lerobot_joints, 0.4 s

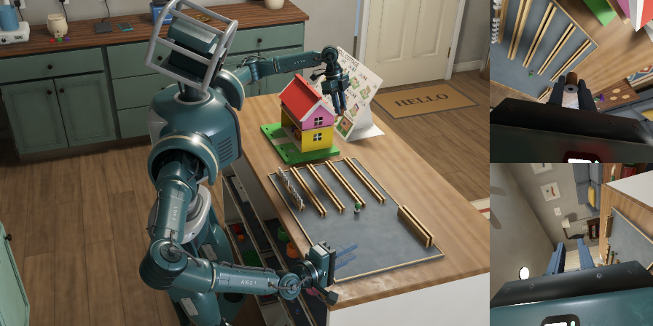R joints 38 84 -67 109 42 29 -61, 489 -287 275, 74 68 -1, -1 0 -100, 24. L joints 35 77 -21 83 -91 89 142, 453 519 263, 25 -19 -95, 60 80 0, 24. Torso joints 470. Base. Camera 415 -1360 1213, -15 83 -54, 99 16 -2
{"right_j1.pos": 38.1, "right_j2.pos": 83.7, "right_j3.pos": -67.1, "right_j4.pos": 109.1, "right_j5.pos": 42.2, "right_j6.pos": 28.6, "right_j7.pos": -60.5, "right_grip.pos": 22, "left_j1.pos": 35.3, "left_j2.pos": 77.3, "left_j3.pos": -20.8, "left_j4.pos": 83.4, "left_j5.pos": -90.6, "left_j6.pos": 89.0, "left_j7.pos": 142.2, "left_grip.pos": 22, "t1.pos": 469.8, "forward.pos": 0.0, "left.pos": 0.0, "turn_left.pos": 0.0}

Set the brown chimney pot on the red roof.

{"right_j1.pos": 38.1, "right_j2.pos": 83.7, "right_j3.pos": -67.1, "right_j4.pos": 109.1, "right_j5.pos": 42.2, "right_j6.pos": 28.5, "right_j7.pos": -60.5, "right_grip.pos": 22, "left_j1.pos": 24.9, "left_j2.pos": 95.7, "left_j3.pos": -21.4, "left_j4.pos": 78.2, "left_j5.pos": -72.9, "left_j6.pos": 81.0, "left_j7.pos": 136.9, "left_grip.pos": 0, "t1.pos": 469.8, "forward.pos": 0.0, "left.pos": 0.2, "turn_left.pos": 0.0}
